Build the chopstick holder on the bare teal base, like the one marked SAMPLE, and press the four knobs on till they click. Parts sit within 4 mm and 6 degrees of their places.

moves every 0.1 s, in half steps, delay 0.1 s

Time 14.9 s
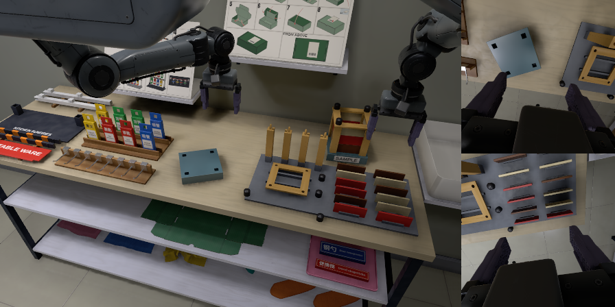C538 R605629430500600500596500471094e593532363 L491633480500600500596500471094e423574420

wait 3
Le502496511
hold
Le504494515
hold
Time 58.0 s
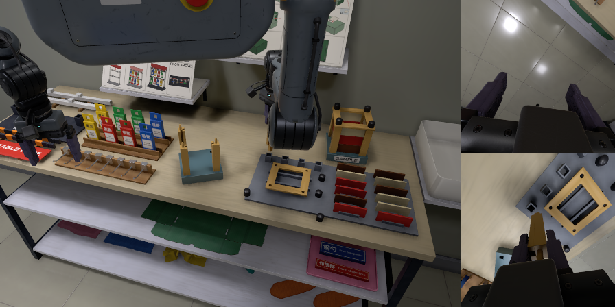C538 R530650483501600500565500424027e532593393 L388630411500600500599500512094e326522388

R442502511500464502500
R442504511500464502500
R441504513500464500500
R441502513500464500500
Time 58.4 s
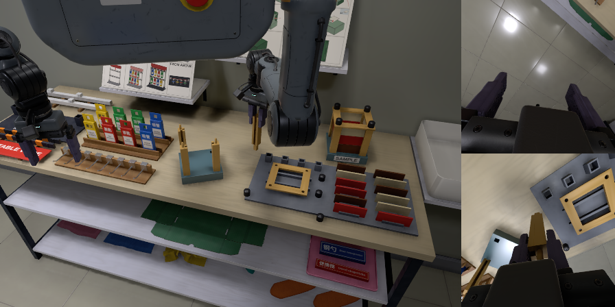C538 R517651485500600500583500445027e532593397 L388630411500600500599500512094e326522388

R442502511500464500500
R442502511500464500500
R443502513500466500500
R441502513500466502500
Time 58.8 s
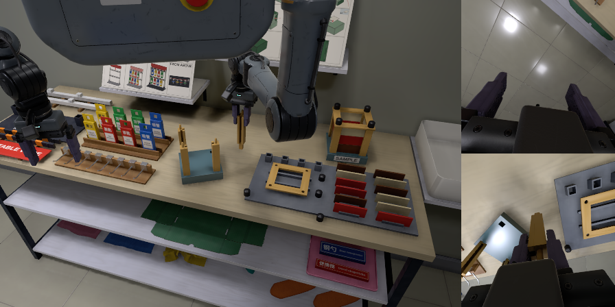C538 R505651488501600500595499470027e531593403 L388630411500600500599500512094e326522388

R439502512500464502500
R442502511500464500500
R444502511500464500500
R444502511500464502500
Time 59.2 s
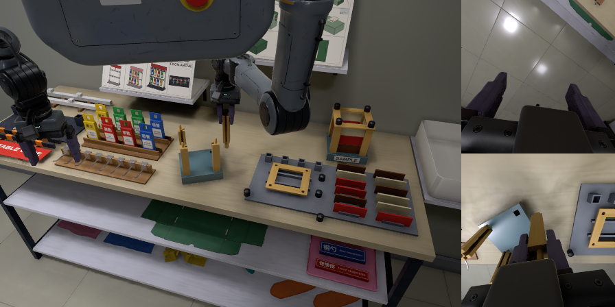C538 R492652491501600500600499497027e528592410 L388630411500600500599500512094e326522388

R444506511500466502500
R459518509500476500500
R476526505500486500500
R492520500
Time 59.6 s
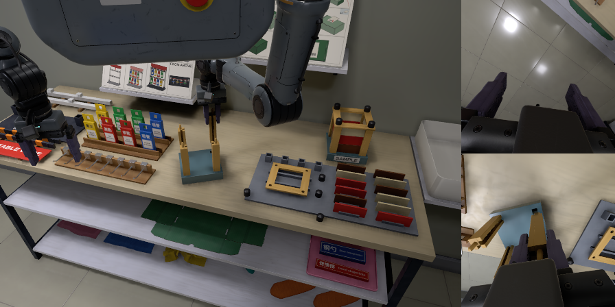C538 R481655493500600499598500518027e526591416 L388630411500600500599500512094e326522388

hold
R500500500502500500500
hold
R500500500500500500500
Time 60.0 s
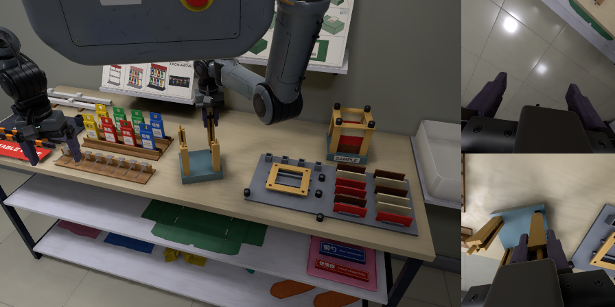C538 R481656493500600500598500520027e526591417 L388630411500600500599500512094e326522388

R500502500
R500508500
R502516500
R502524500500502498500e511498515
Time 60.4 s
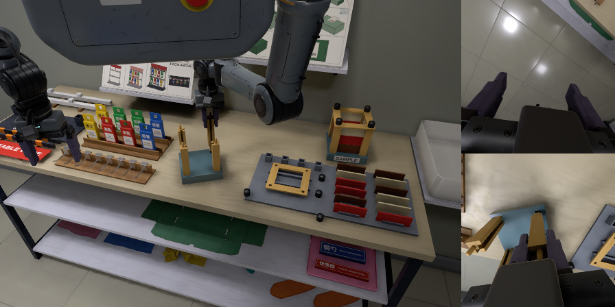C538 R481658493500600500598500520027e527591417 L388630411500600500599500512094e326522388

R500528500e513496515
R500530500e509498513
R500530498
R502518500
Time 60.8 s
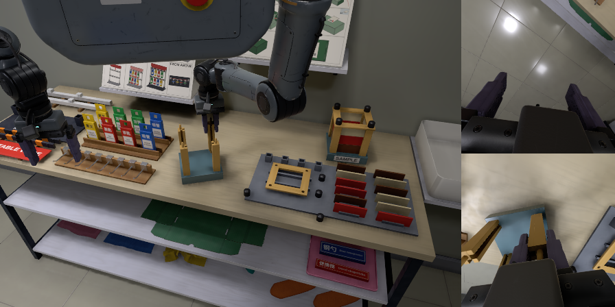C538 R481664493501600500598499519027e529591420 L388631411500600500599500512094e326522388

hold
R500500500
hold
R500500500500500500510
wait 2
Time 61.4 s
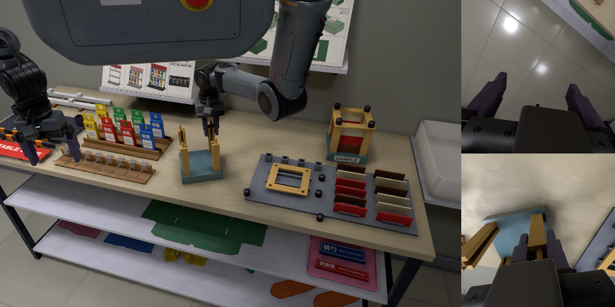C538 R481666493501600500598499519027e529591420 L388630411500600500599500512094e326522388

hold
hold
hold
hold
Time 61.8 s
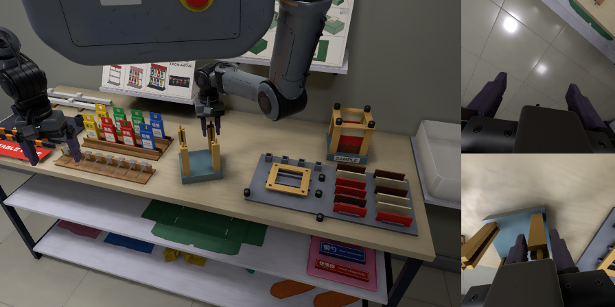C538 R481666493501600500598499519037e529591420 L388630411500600500599500512094e326522388

hold
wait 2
R500474500500500500483
R502442500
R509420498500504500500
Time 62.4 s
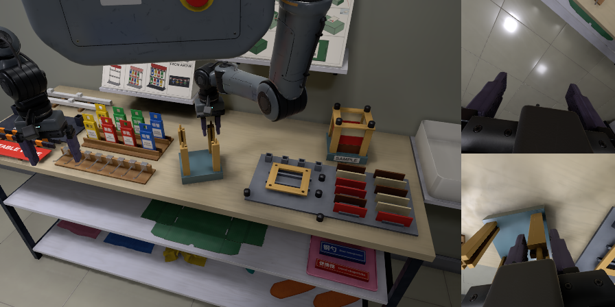C538 R481661493501600500598499519037e527591418 L388630411500600500599500512094e326522388

R522414495500510500500
R552444488500520500500
R580484482500530500500
R593510479498536500500
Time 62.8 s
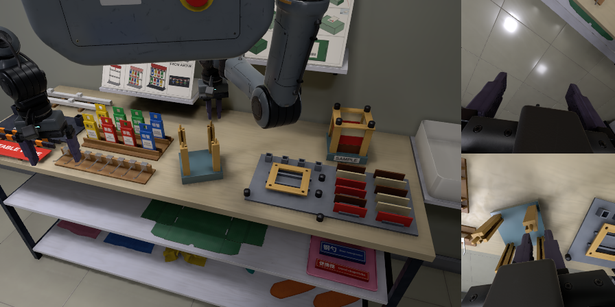C538 R489647491500600501600500508020e526593408 L388630411500600500599500512094e326522388

R593518479500536500500
R591520481500536500500
R593522479500536498500
R593522481500538498500
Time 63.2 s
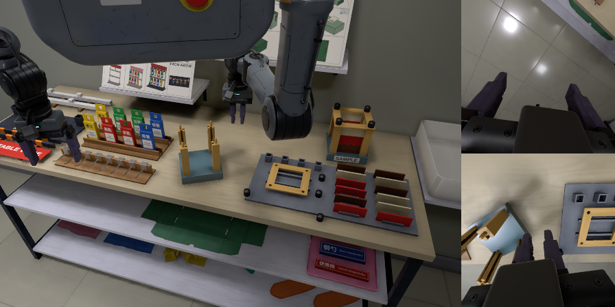C538 R512652486500600500597500477020e531593398 L388630411500600500599500512094e326522388

R593520481500536500500
R591520481500536500500
R590520478500536500500
R591520481500536500500
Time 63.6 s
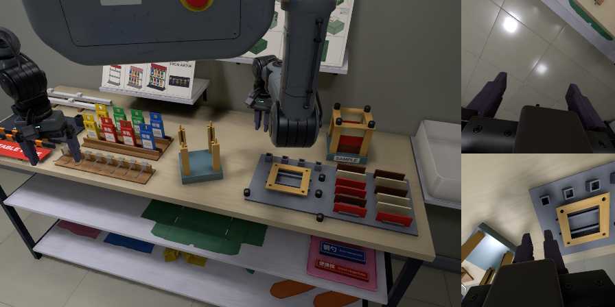C538 R530656482500600500589500454020e532593392 L388630411500600500599500512094e326522388

R591520481500536500500
R591520481500536498500
R592522479500536498500
R591522481500536500500
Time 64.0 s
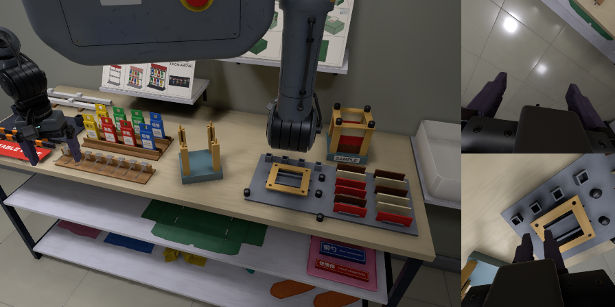C538 R550660477500600500572500431020e530592391 L388630411500600500599500512094e326522388

R591520483500536500500
R591518481500536500500
R593520479499536498500
R591520481499536498500
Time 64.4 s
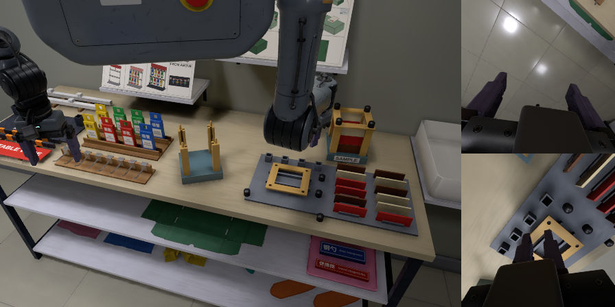C538 R571665473499600500550501414020e531593395 L388630411500600500599500512094e326522388

R593520481500536500500
R593520481500536500500e532500528
R591520481500536498500
R593518479500536498500
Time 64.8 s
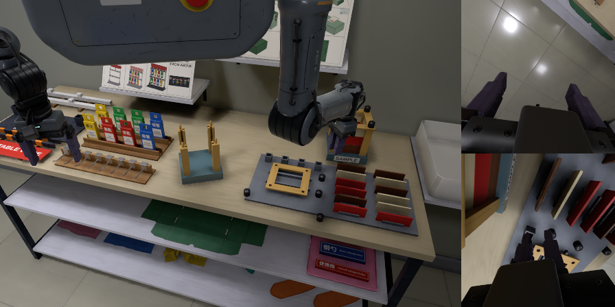C538 R591670469500600500525500403020e537593401 L388630411500600500599500512094e326522388

R591520481500536500500
R591520481500536500500
R592518479500536500500
R591518481500534498500
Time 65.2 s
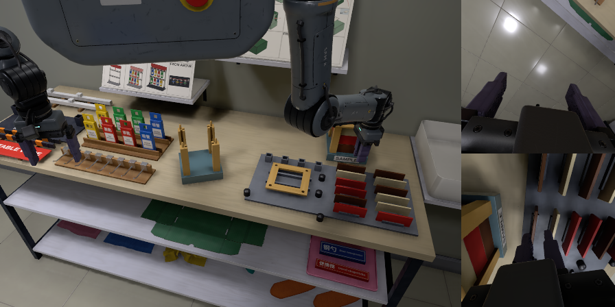C538 R614675464499600500493500400020e548591409 L388630411500600500599500512094e326522388

R589518482499534498500
R572516484498528500500
R552510490500520500500
R526506494
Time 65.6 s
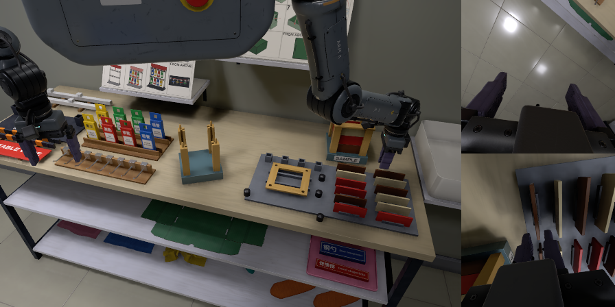C538 R629678460499600500474500403020e560587416 L389630411500600500599500512094e326522388

R507502498500504498500
hold
R498500500
R500502500
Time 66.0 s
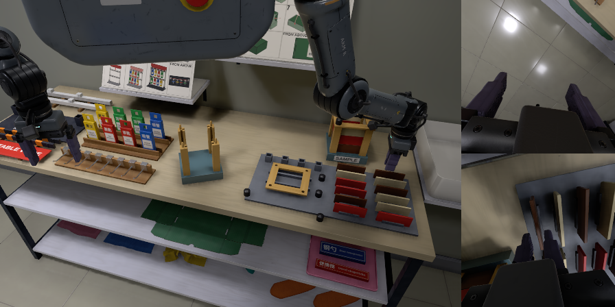C538 R631678460500600500470500404020e561587416 L388630411500600500599500512094e326522388

R500516500
R498530500500498500500
R498534500
R500530500
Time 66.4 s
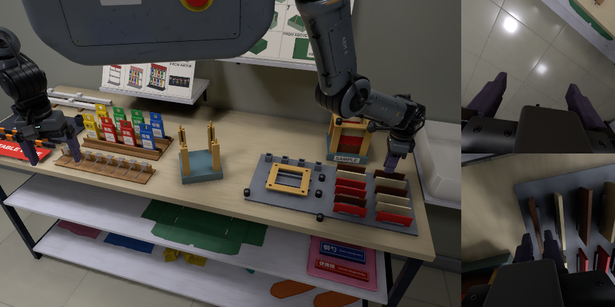C538 R631683460500600500471500404020e563585417 L388630411500600500599500512094e326522388

R500518500
hold
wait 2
R500500500500500500480
hold
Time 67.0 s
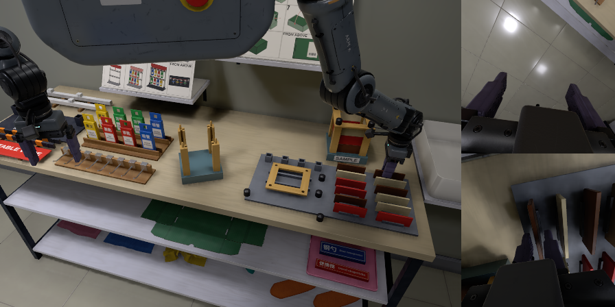C538 R631686460500600500471500404020e565585418 L388630411500600500599500512094e326522388

hold
hold
hold
hold
hold
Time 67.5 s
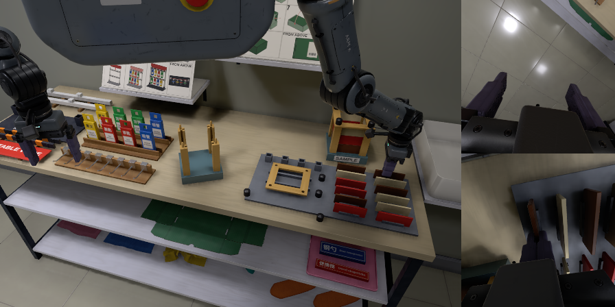C538 R631686460500600500471500404005e565585418 L388630411500600500599500512094e326522388

hold
R500486500
R500462500
R485444503500494500500
R460438505500484502500
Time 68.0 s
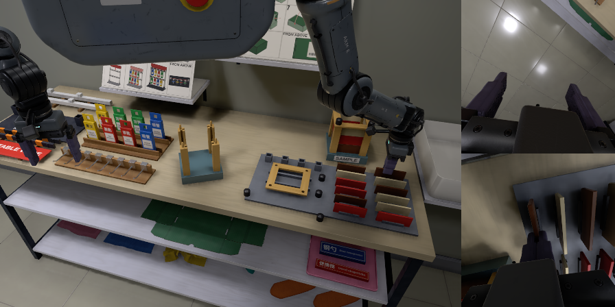C538 R631680460500600500472500404005e560587415 L388630411500600500599500512094e326522388

R435450507500474502500
R418468509500468500500
R411480509500466500500
R409482511500464502500
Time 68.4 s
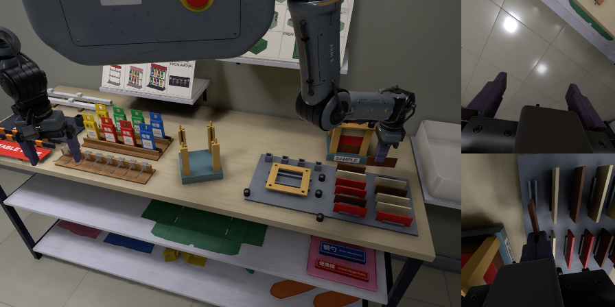C538 R616670462500600500491500400005e545592407 L388630411500600500599500512094e326522388

R411482511500462502500
R411484511500464500500
R411484509500466500500
R411482509500464500500
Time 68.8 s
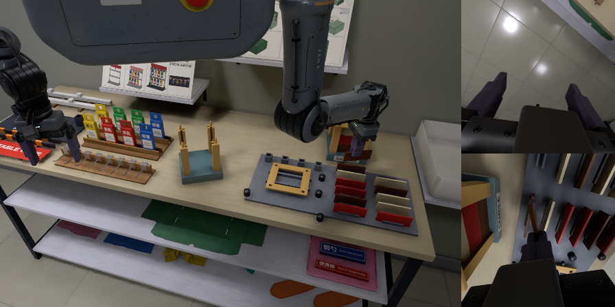C538 R596666464500600500519500402005e534593399 L388630411500600500599500512094e326522388

R413482512500464500500
R413482512500464502500
R413482510500466502500
R413482510500466500500
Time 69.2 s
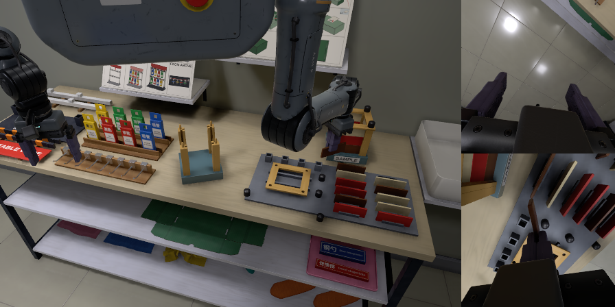C538 R574662467500600500548500412005e528592391 L388630411500600500599500512094e326522388

R411482509500464500500
R413482510500464502500
R413482512500466502500
R413482512500466502500
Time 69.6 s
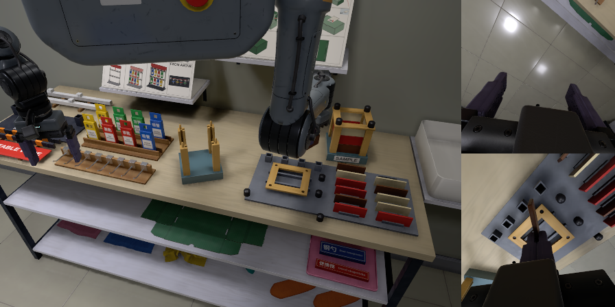C538 R557658469500600500567500426005e527591384 L388630411500600500599500512094e326522388

R413482510500464500500
R413482510500464500500
R413482512500466502500
R413482512500466502500
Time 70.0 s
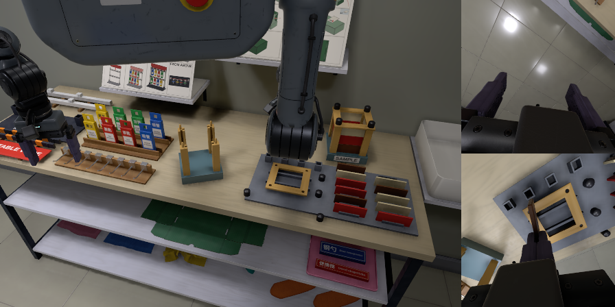C538 R538654471501600500585499447005e530591382 L388630411500600500599500512094e326522388

R413482512500464500500e503502515
R413482510500464500500
R413482512500466502500
R411482509500466502500
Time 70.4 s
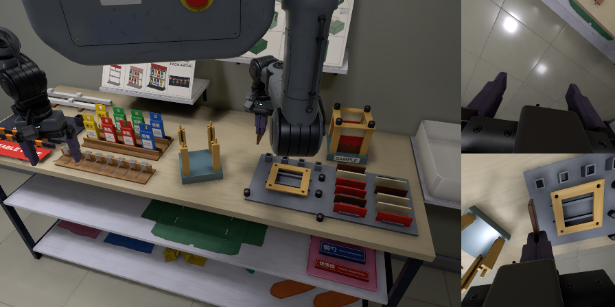C538 R518650473501600500596499472005e531592387 L388630411500600500599500512094e326522388

R411480511500464502500
R413482512500464500500
R413482512500466500500
R415482510500466500500
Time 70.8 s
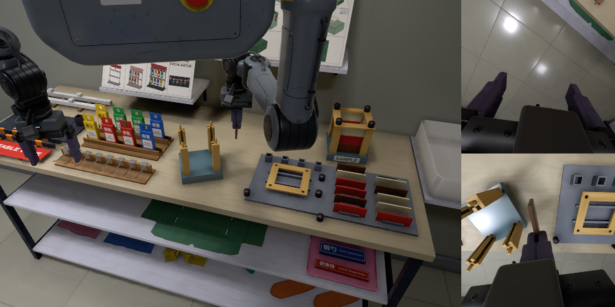C538 R499646476501600500600499499005e529593394 L388630411500600500599500512094e326522388

R424490508500470502500
R447502506500478502500
R473510502500488500500
R490506500
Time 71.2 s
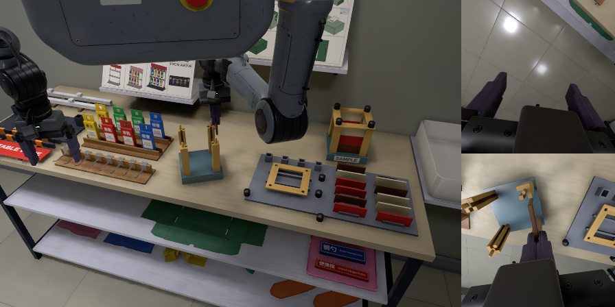C538 R484645477500600500598500519005e526593400 L388630411500600500599500512094e326522388

hold
R500500500
hold
R500506502
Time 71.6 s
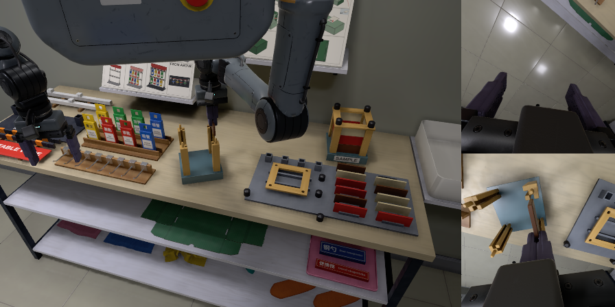C538 R484645477500600500598500519005e526593400 L388630411500600500599500512094e326522388

R500518502500500502500
R501526502
R502524500
R500520500502498500500
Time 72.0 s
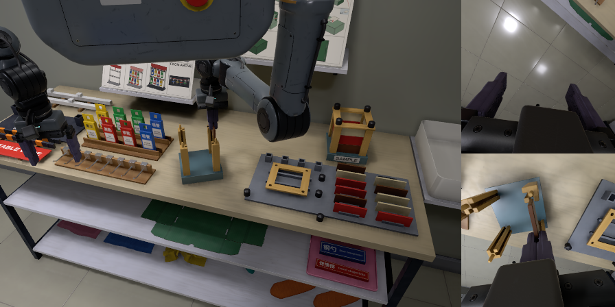C538 R484650478500600500598500519005e528593402 L388630411500600500599500512094e326522388

R500518500
R500514500
hold
hold
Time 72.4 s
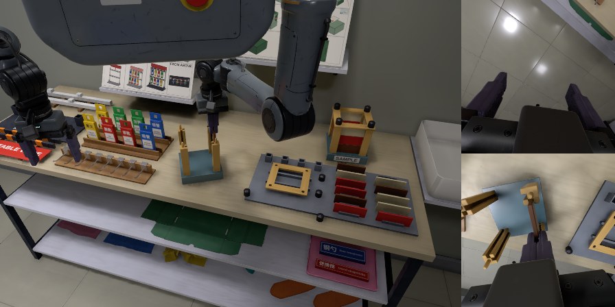C538 R484653478499600500598501520005e530593402 L388630411500600500599500512094e326522388

hold
R500522500
R500548500
R502568500
R500578500
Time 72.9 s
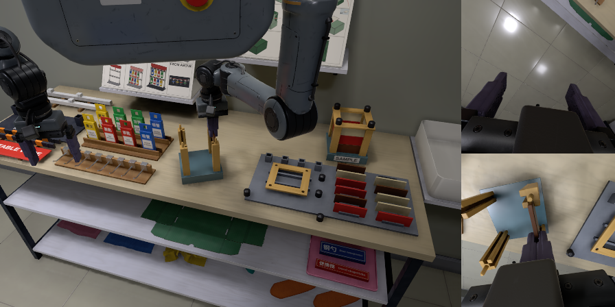C538 R484660478500600500598500520005e534593406 L388630411500600500599500512094e326522388

R500578500e522496538
R500572500
R500554500
R500536498
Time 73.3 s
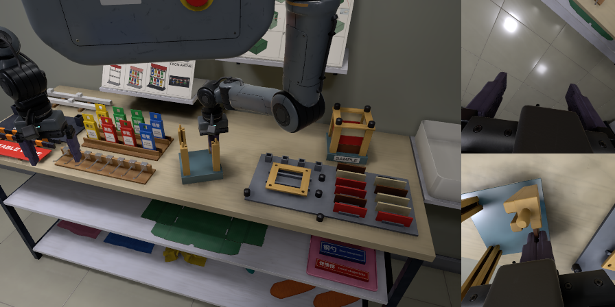C538 R484677478500600500598500520005e537592413 L388630411500600500599500512094e326522388

R500518500
hold
hold
R500502500
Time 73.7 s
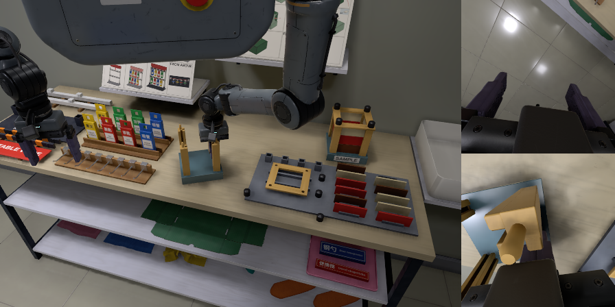C538 R484680478499600500598500520005e537592414 L388630411500600500599500512094e326522388

R500502500500500500512
hold
hold
hold
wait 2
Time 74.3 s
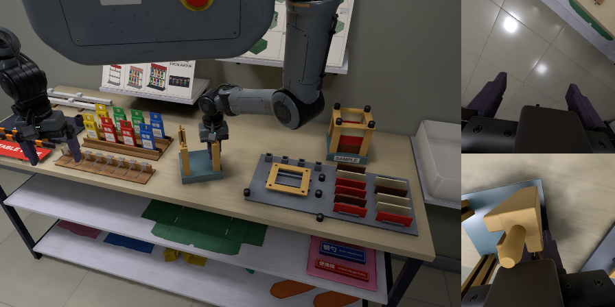C538 R484680478499600500598500520017e537592414 L388630411500600500599500512094e326522388

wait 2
R500472500500500500503
R500442500
R498418500
R500404498500502500500
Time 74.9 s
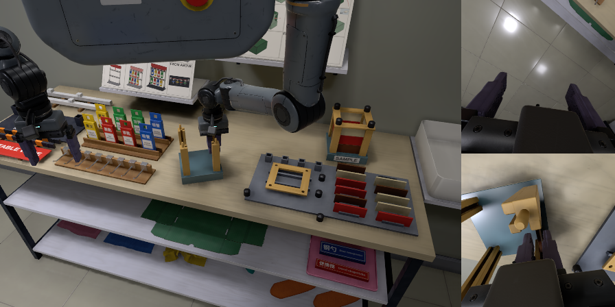C538 R484669478499600500598501520019e536593409 L388630411500600500599500512094e326522388

R515404496500508500500
R537418490498514500500
R561456484498524500500
R579492480498532500500
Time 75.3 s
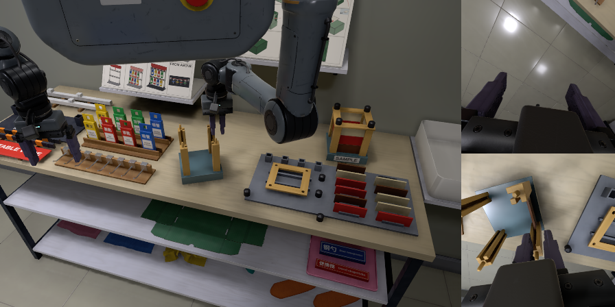C538 R491652476499600500600501509020e531593397 L388630411500600500599500512094e326522388

R586512477500536498500
R586516477500536498500
R586518477500536500500
R586518477500536500500
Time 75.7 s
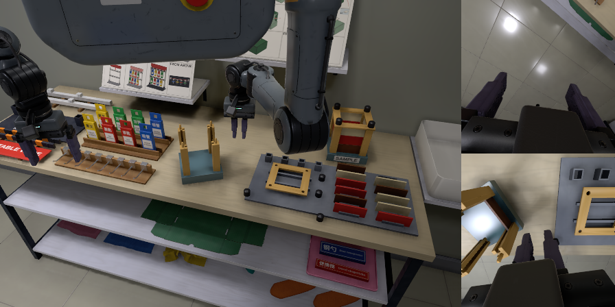C538 R510655471499600500598501482020e535592386 L388630411500600500599500512094e326522388

R586518477500536500500
R585516479500536500500
R583516479499536498500
R586518477499536498500
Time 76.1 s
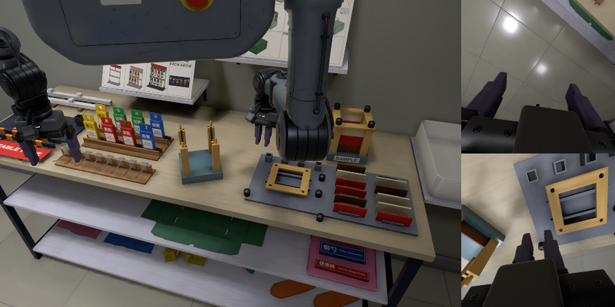C538 R529659466499600500589501455020e533590378 L388630411500600500599500512094e326522388

R586518477500536500500
R584516477500536500500
R583516479500534498500
R587516480500534498500
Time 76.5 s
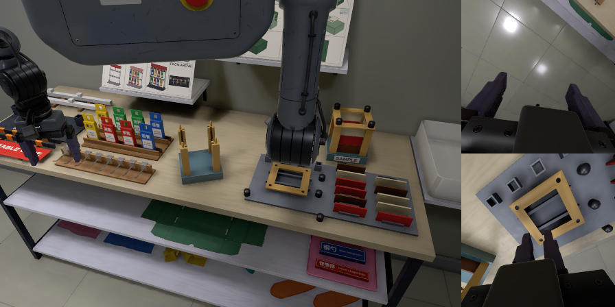C538 R551663460499600500572501430020e528589376 L388630411500600500599500512094e326522388

R588516478500536500500e490504516
R583516479500536500500e495506521
R585516479500536498500e496506524
R584518477499536498500
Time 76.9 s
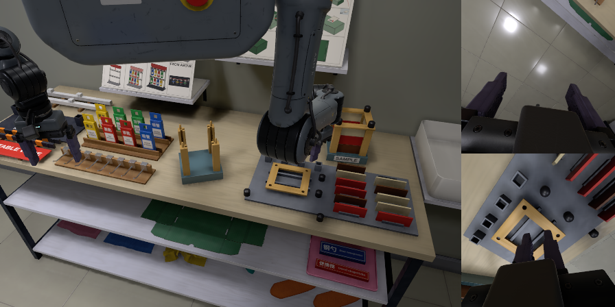C538 R567667456499600500553501415020e525590381 L388630411500600500599500512094e326522388

R586518477498536500500
R587516480500536500500
R585514479500536498500
R586516477500534498500
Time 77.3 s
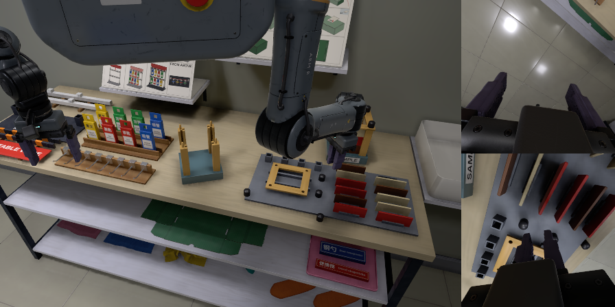C538 R586670451499600500527500404020e528592388 L388630411500600500599500512094e326522388

R586516477500534500500
R586516477498536500500
R586516477499536498500
R586516477500536498500
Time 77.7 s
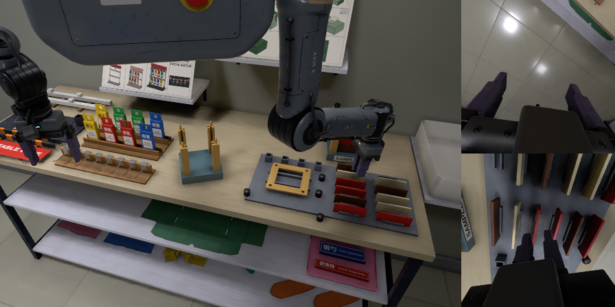C538 R605674446499600500500500400020e536593396 L388630411500600500599500512094e326522388

R584516477500536500500
R581514480500534500500
R568512483500526498500
R548508487499520498500
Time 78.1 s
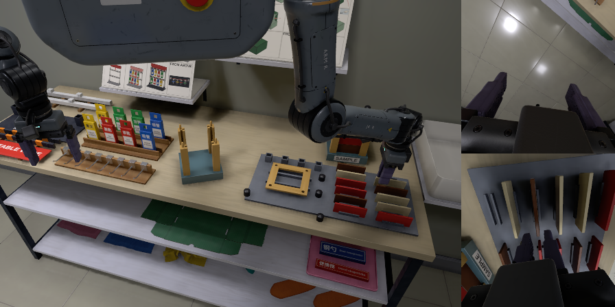C538 R622678442500600500475500403020e548592402 L389630411500600500599500512094e326522388

R522504493
hold
R498502500500500500500
hold
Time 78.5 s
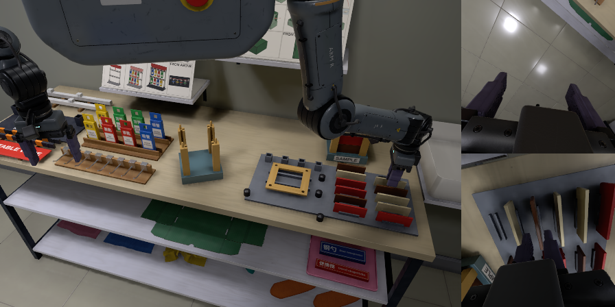C538 R625678441500600500471500404020e550591403 L388630411500600500599500512094e326522388

R500502500
R500516502
R498532500
R498536500
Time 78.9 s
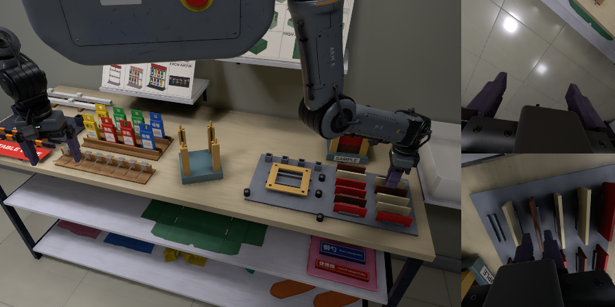C538 R625682441500600500471500404020e552591403 L388630411500600500599500512094e326522388

R500532500
R500518500
hold
R500500500
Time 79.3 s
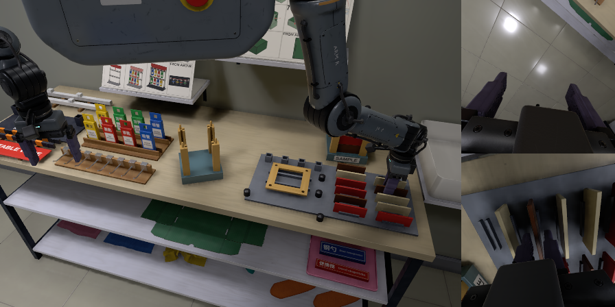C538 R625686441500600500471500404020e554590404 L388630411500600500599500512094e326522388

hold
R500500500500500500480
hold
hold
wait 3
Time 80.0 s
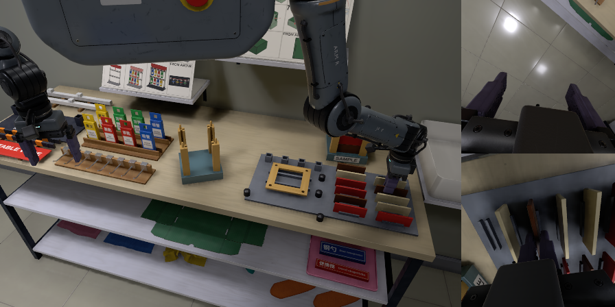C538 R625686441500600500471500404005e554590404 L388630411500600500599500512094e326522388

hold
Re509498490
Re514496485
R500496500e512496486
